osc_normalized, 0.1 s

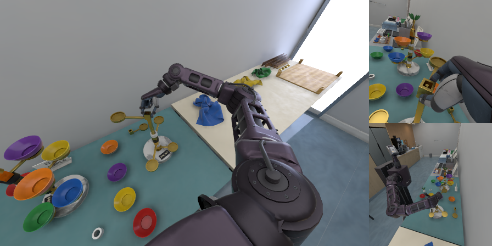R 493 -133 296, -31 44 -84, 56 80 21, 9, tips 14 24 104, 13 55 105, 6 38 53, -9 36 47, -18 35 43. Base. Head -36 49. Camera 114 -47 659, 53 -38 -76, -58 -81 0

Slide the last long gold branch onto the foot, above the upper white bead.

[-0.002, -0.002, -0.053, 0.000, -0.007, 0.006, 1.00, 0.000, 0.000, 0.000, 0.000, 0.000, 0.000, 0.000, 0.000, 0.000, 0.000, 0.000, 0.000, 0.000, 0.000, 0.000, 0.000, 0.000, 0.000, 0.000, 0.000]
